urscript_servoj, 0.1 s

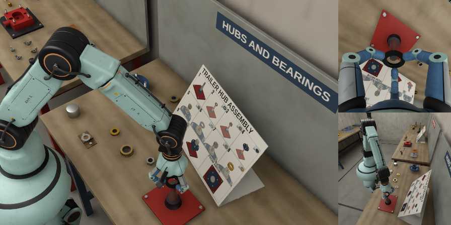R joints 49 28 105 5 44 -143, 318 -369 146, 0 -1 -100, -1 100 -1, 42, tips 0 -31 134, 24 14 132, -25 14 132. Torso joints 309. Base. Camera -95 -913 1242, 40 54 -75, 80 -60 -1
servoj([0.8510, 0.4837, 1.8255, 0.0892, 0.7700, -2.4889])
rq_move(179)
set_thumb([0.000, -0.031, 0.134])
set_index([0.024, 0.014, 0.132])
set_middle([-0.025, 0.014, 0.132])
set_torso([0.309])
set_base([0.000, 0.000, 0.0000])

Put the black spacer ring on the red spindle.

servoj([0.8451, 0.5191, 1.8335, 0.0931, 0.7254, -2.4886])
rq_move(206)
set_thumb([0.000, -0.027, 0.132])
set_index([0.019, 0.010, 0.129])
set_middle([-0.019, 0.011, 0.129])
